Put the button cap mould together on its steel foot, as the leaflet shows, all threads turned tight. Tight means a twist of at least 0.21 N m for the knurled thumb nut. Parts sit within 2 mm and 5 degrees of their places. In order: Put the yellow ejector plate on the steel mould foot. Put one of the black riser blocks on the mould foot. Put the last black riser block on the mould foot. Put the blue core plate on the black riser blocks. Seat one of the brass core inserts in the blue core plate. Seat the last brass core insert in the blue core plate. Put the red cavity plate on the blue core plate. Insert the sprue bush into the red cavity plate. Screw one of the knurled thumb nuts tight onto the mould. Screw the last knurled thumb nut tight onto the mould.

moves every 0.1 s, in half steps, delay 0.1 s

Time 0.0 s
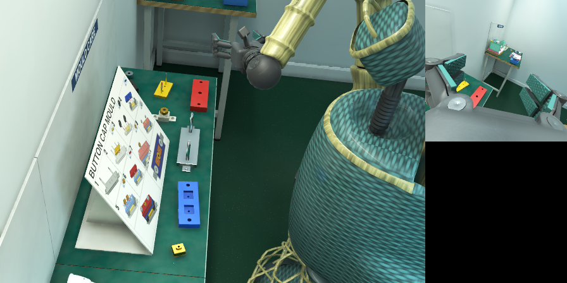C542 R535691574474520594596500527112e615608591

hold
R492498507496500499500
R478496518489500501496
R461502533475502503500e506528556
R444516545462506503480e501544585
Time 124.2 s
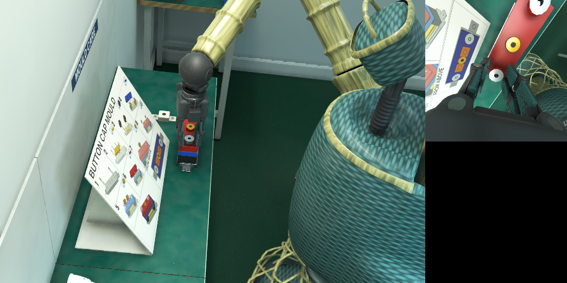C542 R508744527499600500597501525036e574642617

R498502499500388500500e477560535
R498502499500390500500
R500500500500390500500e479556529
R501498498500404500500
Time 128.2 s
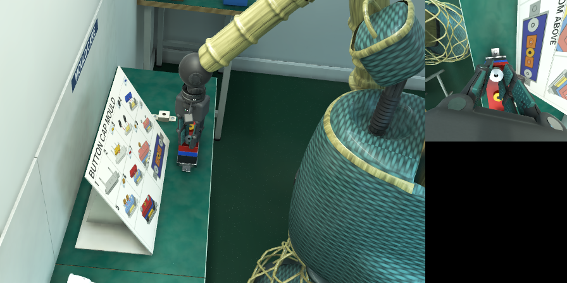C542 R508745527500600500409500541023e595604531

hold
hold
R500500500500500500500
hold
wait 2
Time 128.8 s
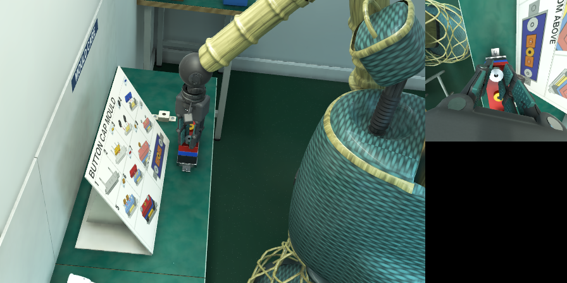C542 R508745527500600499410500543023e595604531

hold
R500498500502446501513
R499498502502396501500
R499498502500376500500e485506627
R500500500498378499500
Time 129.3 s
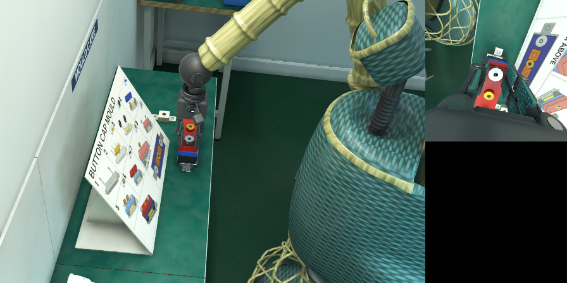C542 R508745527499600500400499496036e594604540

R500500497498378499500
R501500498500378500500e478530621
R500500500500380500500
R500500500500380500500e473544617
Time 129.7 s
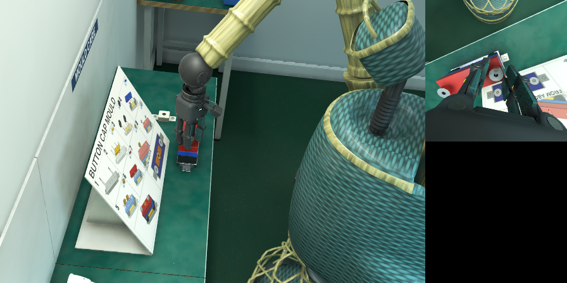C542 R508744527500600500442500418036e590608567

R500500500500380500500
R500500500500380500500
R501500498498380499500e468562600
R500500497498380499500
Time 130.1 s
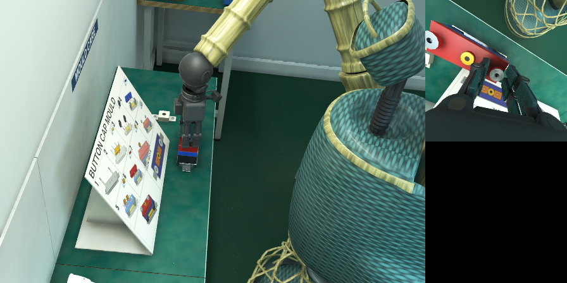C542 R508744527499600500528500404036e584618590

R500502500500380500500e470570586
R501502498500380500500
R501500498500382500500
R498500499498384499500e474566561
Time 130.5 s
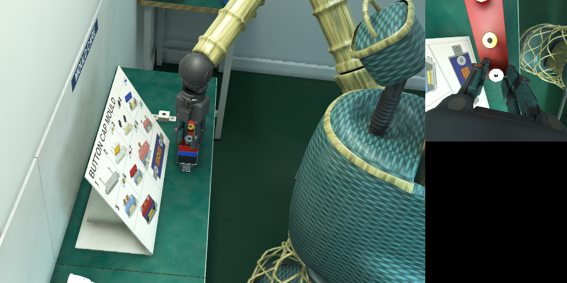C542 R508744527500600500592500461036e578633608

R498500499498384499500
R500502500500384500500e476566550
R501500498500386500500
R501500498500390500500e478558537
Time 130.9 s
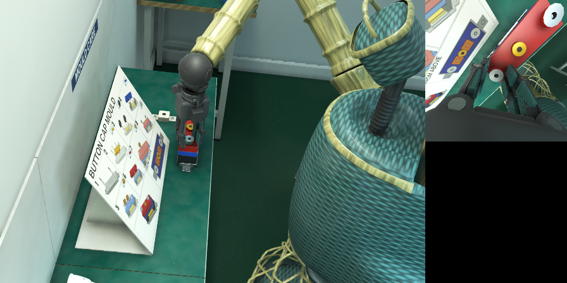C542 R508744527500600500589500545036e572647620

R500500500500390500500
R500502500500390500500e481554531
R498500499498404499500
R498500499498430499500
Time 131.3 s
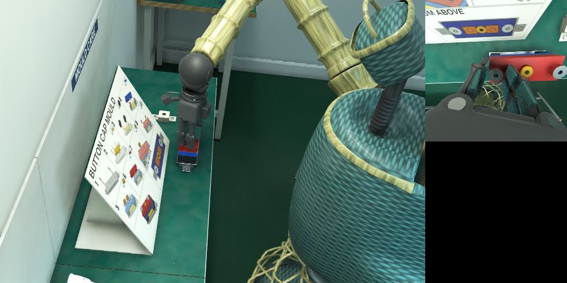C542 R508744527499600500529500596036e568658627

R501500498500466500483
R501500498500506500500e500500500
R501500498500544500500e506484492
R498500499500580500500
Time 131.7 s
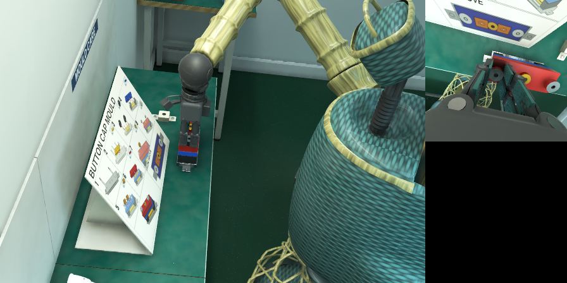C542 R508744527500600500515500599024e567662629

R498500499502604501500e517450475
R498500499502610501493
R498500499500612500504e519446467
R498500499500614500500
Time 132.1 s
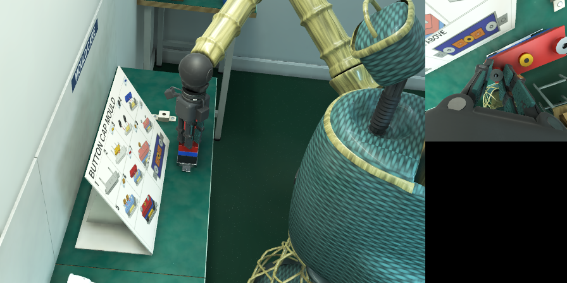C542 R508745527500600500571500570023e570653624

R500500500500614500500e522440456
R500500500503614500500
R500500500503616500500e523436446
R498500499503618500500
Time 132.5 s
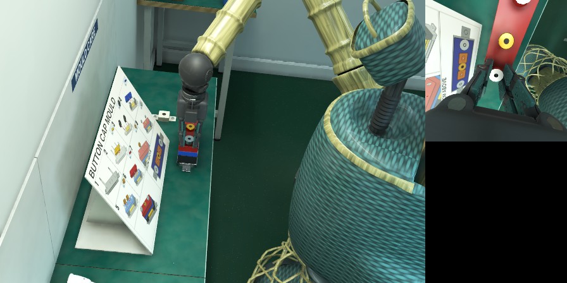C542 R508745527500600500599500483023e575640615

R500500500500620500500e527434432
R500498500500622500500
R500498500503622500500e529434416
R500498500503620500500
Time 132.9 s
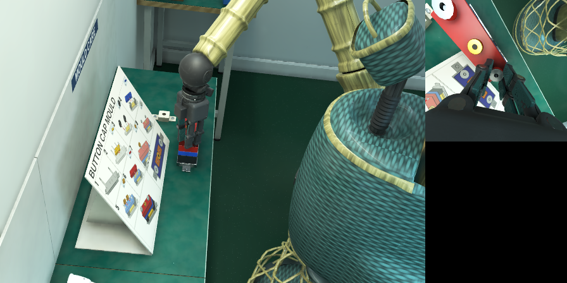C542 R508745527500600499548499412023e581626601

R500498500503620500500
R500498500503622500500e528442392
R500498500503622500500
R500498500503620500500
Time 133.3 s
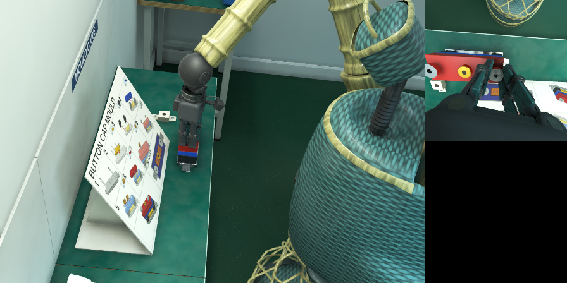C542 R508745527500600499462499408023e586614581

R499498502503620500500e525462379
R499498502503622500500
R499496502503622500500
R499496502503620500500e519484374
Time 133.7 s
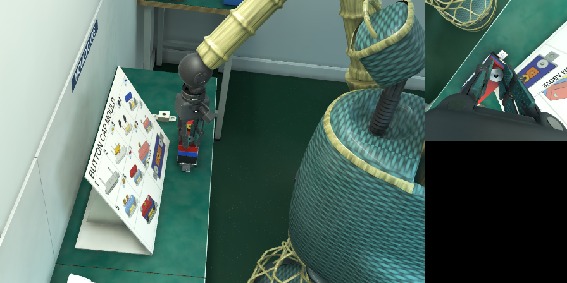C542 R508745527500600499404500473023e591606556

R499496502503616500500
R499496502503580500500
R499496502503534500500
hold
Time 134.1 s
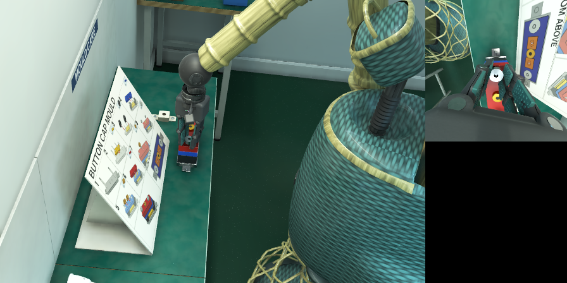C542 R508745527500600500409500540023e594604533

hold
R500500500500500500500
hold
hold
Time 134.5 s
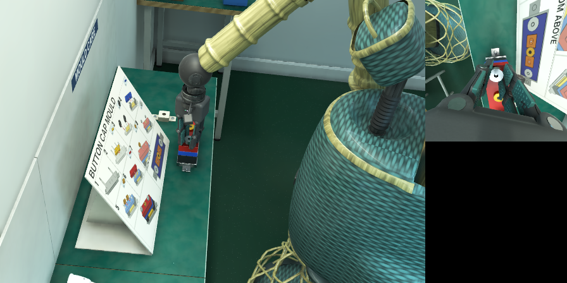C542 R508745527500600499410500543023e594604532

hold
R500500500500500500500
hold
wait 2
R500498500502444501513
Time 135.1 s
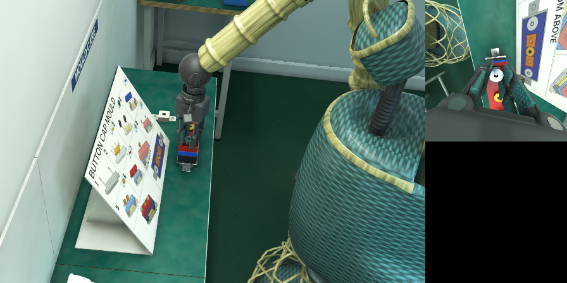C542 R508745527500600499410500544023e594604531

R499496502502392501500
R499496502500376500500e484508628
R500498500498376499500
R500502497498378499500
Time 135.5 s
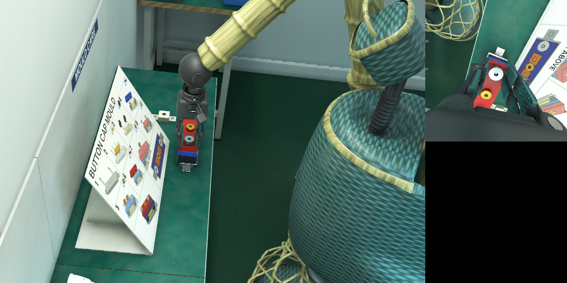C542 R508745527499600500401500485036e593604548

R501502498500380500500e476530619
R501500498500380500500
R500500500498378499500
R500500500498378499500e472554611
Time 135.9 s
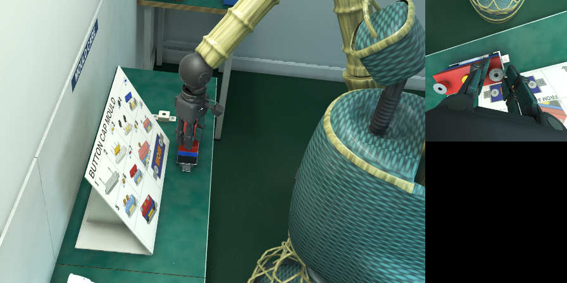C542 R508745527500600500451500413036e588611574

R498500499500380500500
R500500500499380502500e472562598
R501500498500380500500
R500502500500380500500e470570586
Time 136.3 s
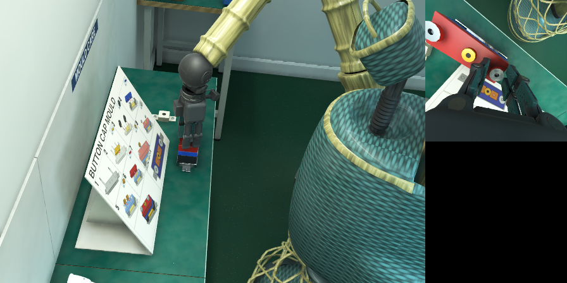C542 R507745527500600500528500404036e582622596

R500500497498380499500
R500500500498382499500
R500500500500384500500e475564557
R501500498500384500500
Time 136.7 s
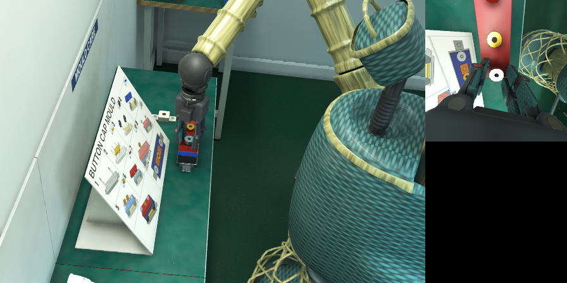C542 R507745527500600500592500462036e576637612

R498502499500386500500e475564547
R498502499500388500500
R501500498500388500500e478558537
R501500498500390500500
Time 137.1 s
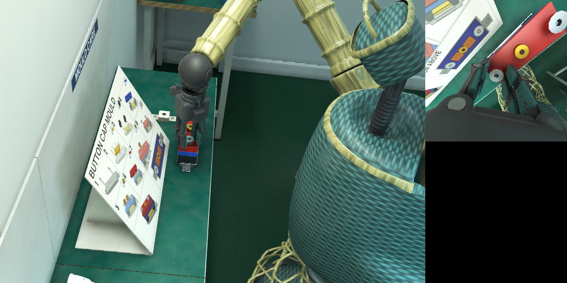C542 R507745527500600500585500553036e571650622

R500500500500390500500e482554529
R500500500498402499500
R500500500498430499500
R501500498500468500483
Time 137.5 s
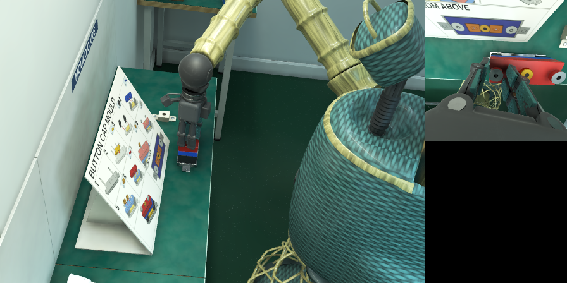C542 R507745527500600500522500598036e567661628

R500500497500506500500e498500499
R500500497500544500500e503486493
R498500499500580500500
R498500499500602500500e517452475
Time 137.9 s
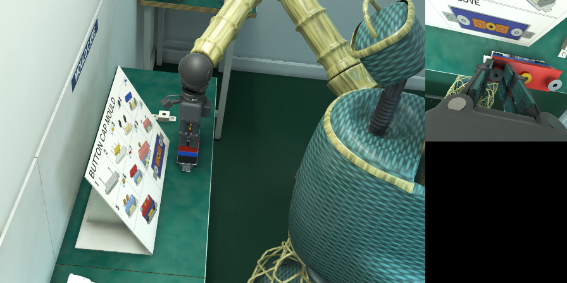C542 R508745527500600500515500599024e567662628

R498500499502610501493
R500500500502612501504e519444467
R498500499501616498500
R498500499501616498500e521440458
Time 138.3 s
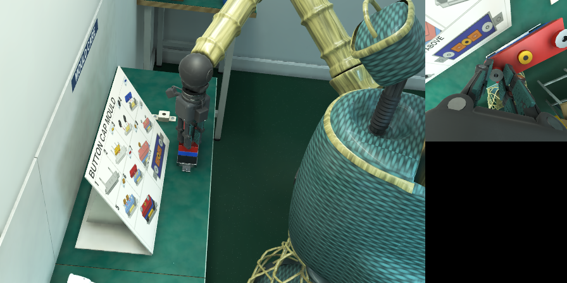C542 R508745527499600500584501555023e571651623

R498500499502616501500
R500500500502616501500e524436448
R500498500502618501500
R500498500501620498500e525434433
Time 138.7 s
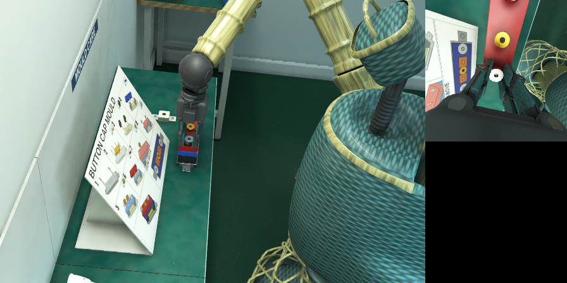C542 R508745527500600500596500472023e576638613

R500498500501620498500
R500498500503620500500e529434416
R500498500503622500500
R500498500503622500500
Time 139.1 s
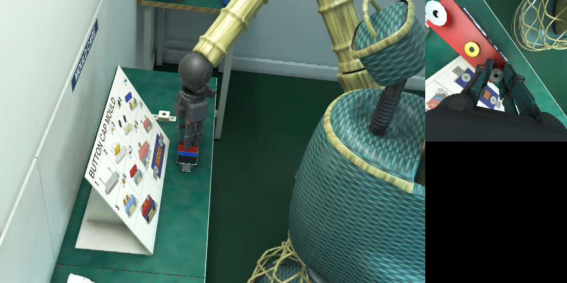C542 R508745527500600499539499408023e581624598

R500498500503622500500e528440394
R500498500503622500500
R500498500503620500500
R500496500503620500500e526462382
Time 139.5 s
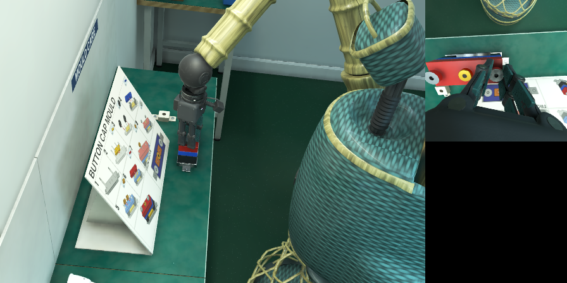C542 R508745527500600499462499408023e587612576

R500496500503622500500
R499496502503622500500
R499496502503620500500e521484375
R499496502503616500500
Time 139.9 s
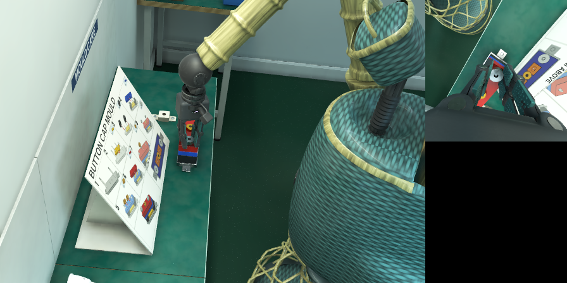C542 R508745527500600499404500473023e592605550

R499496502503580500500
R499496502503534500500
hold
hold
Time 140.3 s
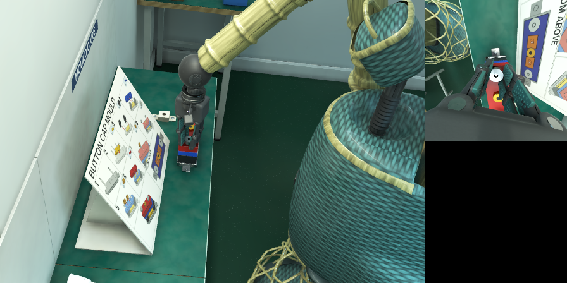C542 R508746527500600500409500541023e594604533

R500500500500500500500
hold
hold
hold
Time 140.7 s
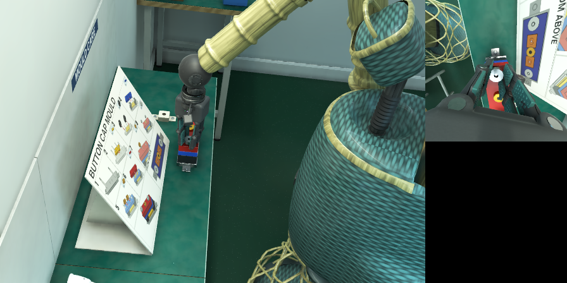C542 R508746527500600500409500542023e594604532

R500500500500500500500
hold
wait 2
R500498500500444500513
R499496502500394500500
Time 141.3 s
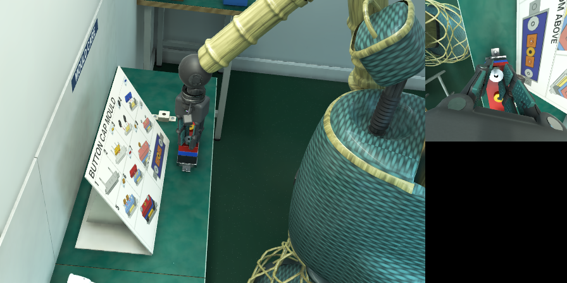C542 R508746527500600500410500543023e594604532

R499496502499376502500e487508628
R500498500499378502500
R501500498500378500500e478524626
R501502498500378500500
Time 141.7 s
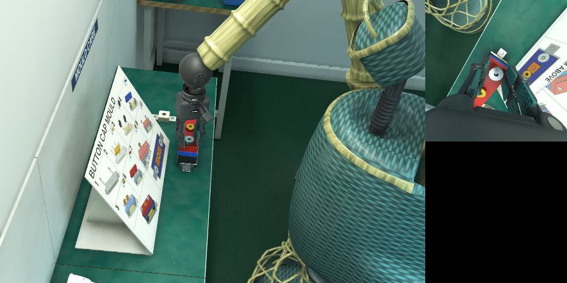C542 R507745527499600500407499462036e591606556

R500502500498380499500
R500500500498380499500e473548614
R498500499500380500500e472554611
R500500500500380500500
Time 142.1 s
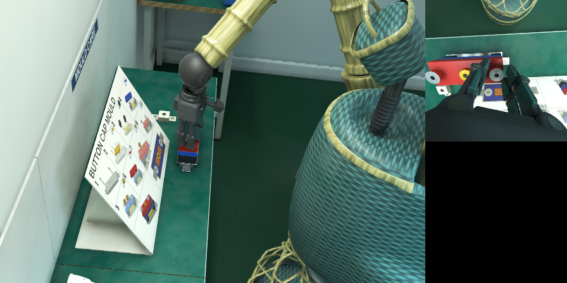C542 R508745527500600500472500404036e586614581

R501500498500380500500e471564597
R500500497500380500500
R500502500500380500500e470568581
R500500500500380500500
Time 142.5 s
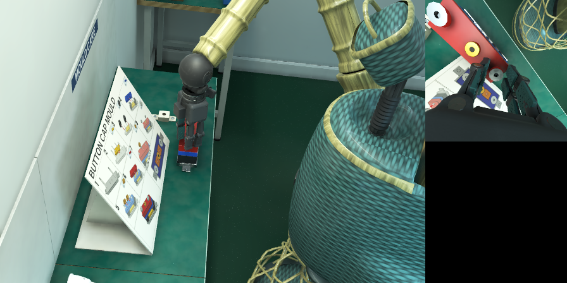C542 R508745527499600500548500412036e580627601

R500500500498382499500e472568567
R500500497498384499500
R500502497500384500500e474564551
R500500500500384500500
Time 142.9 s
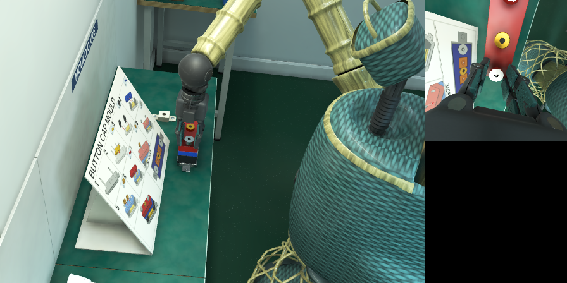C542 R507745527500600500600500493036e574641616

R500500500500386500500e477562541
R500500500500390500500
R501502498500390500500e481556531
R501500498500390500500
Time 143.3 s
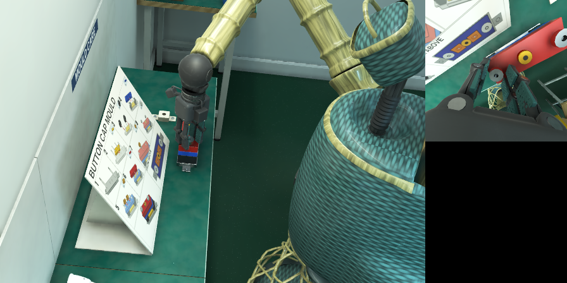C542 R507745527500600500572500570036e570654624

R500502500500416500479
R500500500500472500500e494516508
R500500497500530500500
R498500499500576500500
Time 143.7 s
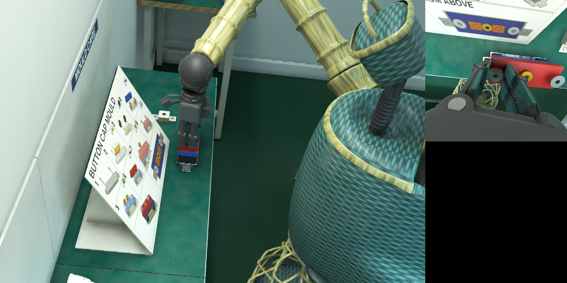C542 R508745527499600500525500597024e567662628

R498500499500602500500e517452475
R498500499500612500500
R500500500500612500500e519444467
R498500499500614500500
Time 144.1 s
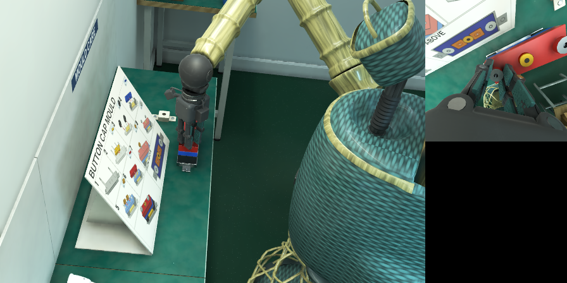C542 R508745527500600500579500562023e570653624

R498500499501616498500e521438455
R498500499501616498500
R498500499503616500500e524436445
R500500500503618500500
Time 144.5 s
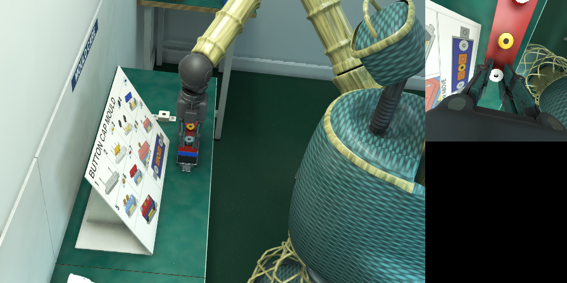C542 R508745527500600499598500482023e575640615

R500500500503620500490e528432430
R500500500502622501500
R500498500503622500500e530432411
R500498500503622500500
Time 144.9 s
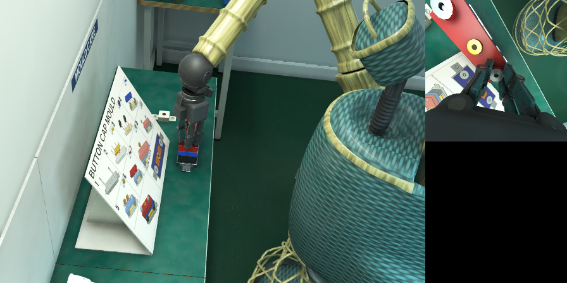C542 R508745527500600499548499412023e581626600

R500498500503620500500e529438397
R500498500503620500500
R500498500503620500500e526450385
R499498502503608500500
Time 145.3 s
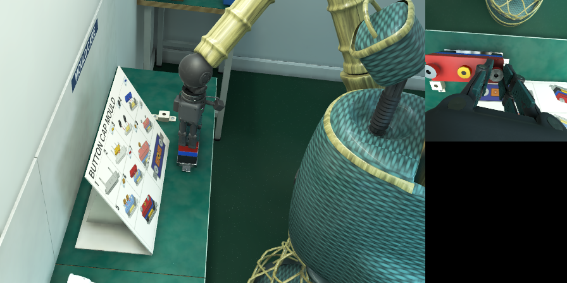C542 R508745527500600499461499408022e586613580

R499498502503592500500
R499498502503582500500e515476412
R499498502503580500500
R499498502503580500500
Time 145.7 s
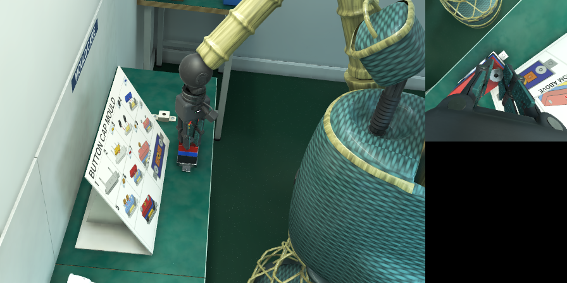C542 R508745527499600499410499457022e590607560

R499498502503580500500e513490413
R499498502503580500500
R499498502501578498500e508498442
R499498502501554498500e500500477
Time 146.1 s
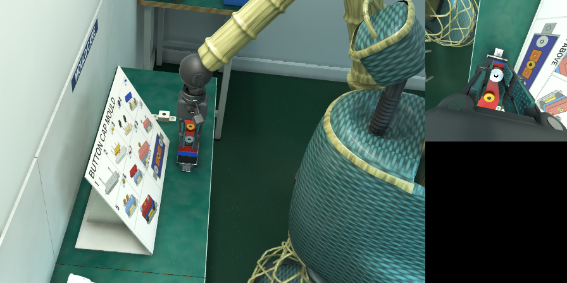C542 R508746527499600499400499508022e593604543

hold
hold
hold
R500500500500500500500
